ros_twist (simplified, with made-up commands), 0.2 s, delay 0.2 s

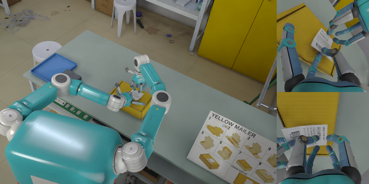R 606 -170 914, 0 0 -100, 49 -87 0, 30, tips 0 -22 123, 22 0 123, 0 22 123, -22 0 123. L 525 -144 910, 79 -21 -57, 55 -14 82, 0, tips 0 4 123, 86 0 116, 0 -6 123, -91 0 113. Base. Camera -482 -346 2072, 67 11 -73, 25 -96 9

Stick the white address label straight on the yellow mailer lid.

right_twist: {linear: {x: -0.009, y: 0.004, z: -0.065}, angular: {x: 0.00, y: 0.00, z: 0.00}}
right_gripper: {position: 0.030}
right_thumb: {thumb_x: 0.000, thumb_y: 0.000, thumb_z: 0.000}
right_index: {index_x: 0.000, index_y: 0.000, index_z: 0.000}
right_middle: {middle_x: 0.000, middle_y: 0.000, middle_z: 0.000}
right_ring: {ring_x: 0.000, ring_y: 0.000, ring_z: 0.000}
left_twist: {linear: {x: 0.000, y: 0.000, z: 0.000}, angular: {x: 0.00, y: 0.00, z: 0.00}}
left_gripper: {position: 0.000}
left_thumb: {thumb_x: 0.000, thumb_y: 0.000, thumb_z: 0.000}
left_index: {index_x: 0.000, index_y: 0.000, index_z: 0.000}
left_middle: {middle_x: 0.000, middle_y: -0.005, middle_z: 0.004}
left_ring: {ring_x: 0.000, ring_y: 0.000, ring_z: 0.000}
cmd_vel: {linear: {x: 0.000, y: 0.000}, angular: {z: 0.00}}
